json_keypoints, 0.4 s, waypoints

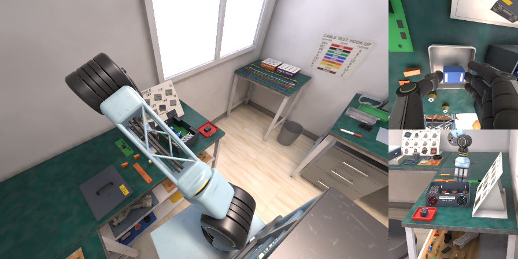R 711 67 54, -8 -10 -99, 19 -98 9, 45, tips 0 -34 176, 30 41 178, 0 34 181, -30 41 178. Camera 7 160 862, 57 -38 -73, -55 -84 0
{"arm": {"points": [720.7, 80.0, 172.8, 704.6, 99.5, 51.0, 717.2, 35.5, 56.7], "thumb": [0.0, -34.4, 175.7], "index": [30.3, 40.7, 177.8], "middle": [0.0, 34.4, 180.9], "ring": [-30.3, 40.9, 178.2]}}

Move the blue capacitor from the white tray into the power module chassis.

{"arm": {"points": [716.9, 40.9, 245.2, 708.8, 50.1, 123.2, 718.7, 0.7, 129.3], "thumb": [0.0, -27.8, 174.2], "index": [30.3, 41.3, 178.5], "middle": [0.0, 27.0, 179.1], "ring": [-30.3, 41.3, 178.7]}}
